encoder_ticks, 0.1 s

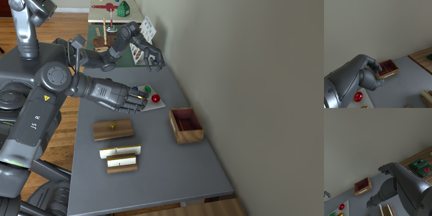R joints 77 72 -25 137 83 -78 110, 387 -190 398, 32 77 -55, 91 -41 -4, 96, tips 15 -12 123, 21 106 124, 4 106 125, -13 107 122, -28 104 102. L joints 45 49 -5 122 72 -87 57, 463 222 275, 10 -62 -78, -99 -8 -7, 22, tips 15 -28 125, 24 -65 125, 6 -65 125, -10 -40 66, -21 -39 59. Torso joints 251. Base. Camera 457 -798 782, 5 81 -58, 100 -1 7
2928,2868,1761,3607,2994,1166,3295,96,15,-12,123,21,106,124,4,106,125,-13,107,122,-28,104,102,2565,2610,1992,3437,2866,1062,2702,22,15,-28,125,24,-65,125,6,-65,125,-10,-40,66,-21,-39,59,251,0,0,2048

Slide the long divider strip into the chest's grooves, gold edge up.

2928,2869,1761,3607,2995,1166,3295,96,15,-12,123,21,106,124,4,106,125,-13,107,122,-28,104,102,2629,2535,1844,3430,2834,1089,2616,22,15,-28,125,24,-65,125,6,-65,125,-10,-41,66,-22,-39,59,250,0,0,2048
